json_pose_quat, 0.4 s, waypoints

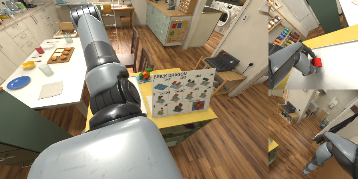R 617 -34 1320, 0 0 -100, 100 0 0, 96, tips 17 -13 122, 29 106 123, 6 107 125, -18 107 121. L 42 530 886, -1 0 -100, 90 43 -1, 15, tips 16 -23 124, 25 -67 125, 6 -43 74, -13 -40 66. Base. Head 71 49. Camera 76 74 1513, 21 62 -75, 95 -33 0
{"right": {"position": [0.617, -0.034, 1.320], "rotation": [0.001, 0.707, 0.707, 0.001], "gripper": 0.096, "thumb": [0.017, -0.013, 0.122], "index": [0.029, 0.106, 0.123], "middle": [0.006, 0.107, 0.125], "ring": [-0.018, 0.107, 0.121]}, "left": {"position": [0.042, 0.530, 0.886], "rotation": [0.003, -0.533, -0.846, 0.002], "gripper": 0.015, "thumb": [0.016, -0.023, 0.124], "index": [0.025, -0.067, 0.125], "middle": [0.006, -0.043, 0.074], "ring": [-0.013, -0.040, 0.066]}, "base": [0.000, 0.000, 0.000], "head": [1.238, 0.854]}

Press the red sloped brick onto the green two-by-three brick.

{"right": {"index": [0.029, 0.106, 0.124]}, "left": {"position": [0.043, 0.531, 0.893], "gripper": 0.000, "thumb": [0.020, -0.052, 0.114], "index": [0.023, -0.039, 0.113], "middle": [0.006, -0.044, 0.069], "ring": [-0.013, -0.040, 0.061]}}
